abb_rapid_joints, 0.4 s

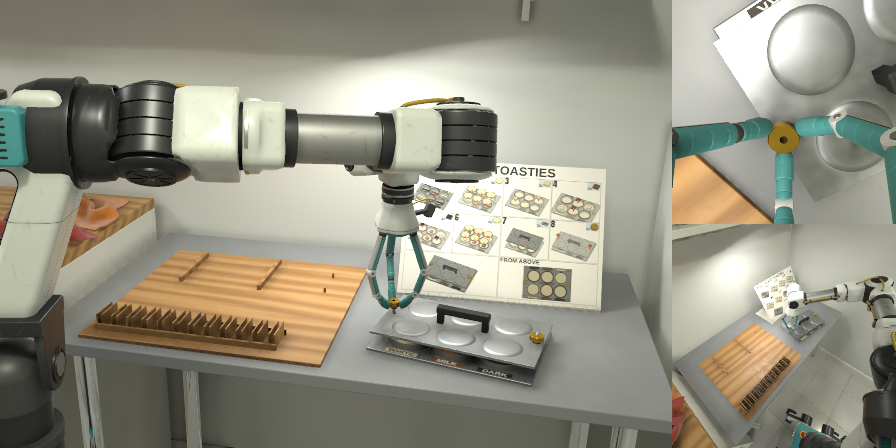R joints 59 88 -73 108 83 -75 -162, 430 -561 819, 0 0 -100, -100 -6 0, 21, tips 0 -17 198, 14 8 198, -14 8 199. Torso joints 341. Base. Camera -870 -398 1421, 95 -4 -32, -3 -100 1
MoveAbsJ [59.1,88.0,-73.3,108.3,83.1,-74.7,-162.4], vmax, fine, tool0;
g_MoveTo 20.5;
Set_thumb [0.0,-17.0,198.2];
Set_index [14.5,8.1,198.4];
Set_middle [-14.1,8.3,198.6];
Set_torso [340.8];
Set_base [0.0,0.0,0.0];

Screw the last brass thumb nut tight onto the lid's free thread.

MoveAbsJ [58.3,87.7,-73.8,107.9,82.6,-73.5,-162.4], vmax, fine, tool0;
g_MoveTo 5.6;
Set_thumb [0.0,-9.3,195.9];
Set_index [2.6,2.0,194.4];
Set_middle [-2.1,1.4,194.2];
